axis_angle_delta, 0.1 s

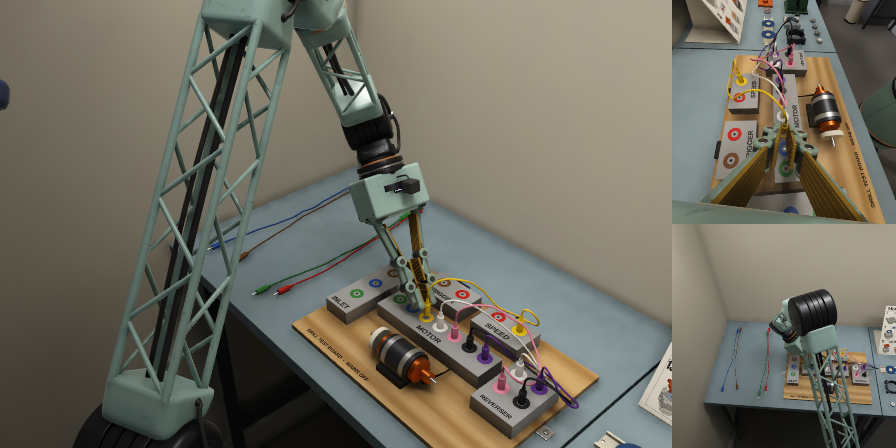R 143 -587 85, -55 10 -83, 18 98 -1, 11. Camera -551 133 897, 67 -51 -55, -62 -78 -4

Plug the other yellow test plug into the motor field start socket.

position: 0.0 0.0 -0.5; rotation: -0.79 -0.59 0.13 0.2; gripper: 0.0
